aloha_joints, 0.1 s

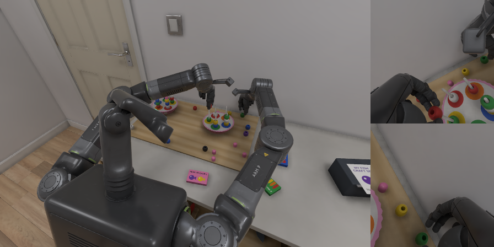R joints 116 24 -89 38 97 -61 -11, 800 -229 811, 0 0 -100, 91 41 0, 29, tips 14 25 124, 24 69 125, 6 69 125, -10 40 66, -21 39 59. L joints 128 -2 -87 60 70 -87 67, 672 -75 905, 0 0 -100, -100 -10 0, 17, tips 15 -31 124, 24 -63 125, 6 -63 125, -10 -41 62, -22 -39 56. Torso joints 85. Base. Camera -40 -248 1403, 71 30 -64, 34 -94 -7
[2.233, -0.043, -1.516, 1.039, 1.227, -1.515, 1.173, 0.18, 0.015, -0.031, 0.124, 0.024, -0.063, 0.125, 0.006, -0.063, 0.125, -0.010, -0.041, 0.062, -0.022, -0.039, 0.056, 2.029, 0.415, -1.547, 0.658, 1.700, -1.061, -0.198, 0.30, 0.014, 0.025, 0.124, 0.024, 0.069, 0.125, 0.006, 0.069, 0.125, -0.010, 0.040, 0.066, -0.021, 0.039, 0.059, 0.085, 0.000, 0.000, 0.000]

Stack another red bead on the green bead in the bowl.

[2.233, -0.043, -1.516, 1.039, 1.227, -1.515, 1.172, 0.02, 0.015, -0.039, 0.122, 0.024, -0.059, 0.124, 0.006, -0.059, 0.124, -0.010, -0.041, 0.059, -0.021, -0.040, 0.054, 2.029, 0.415, -1.547, 0.657, 1.700, -1.062, -0.198, 0.30, 0.015, 0.025, 0.124, 0.024, 0.069, 0.125, 0.006, 0.069, 0.125, -0.010, 0.041, 0.065, -0.021, 0.039, 0.059, 0.085, 0.000, 0.000, 0.000]
